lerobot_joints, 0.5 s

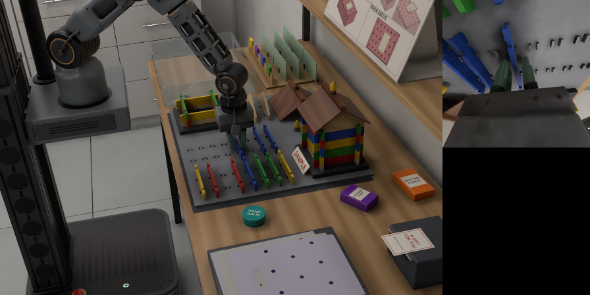R joints 32 45 100 0 35 -123, 460 -247 30, 0 0 -100, -100 -2 0, 22. Torso joints 471. Base. Camera 224 -1614 890, 12 84 -53, 98 -18 -7
{"j1.pos": 31.7, "j2.pos": 44.8, "j3.pos": 100.0, "j4.pos": 0.3, "j5.pos": 35.0, "j6.pos": -123.3, "grip.pos": 24, "t1.pos": 471.2, "forward.pos": 0.0, "left.pos": 0.0, "turn_left.pos": 0.0}

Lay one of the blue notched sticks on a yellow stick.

{"j1.pos": 31.7, "j2.pos": 45.1, "j3.pos": 100.0, "j4.pos": 0.3, "j5.pos": 34.6, "j6.pos": -123.3, "grip.pos": 0, "t1.pos": 471.2, "forward.pos": 0.2, "left.pos": 0.0, "turn_left.pos": 0.0}
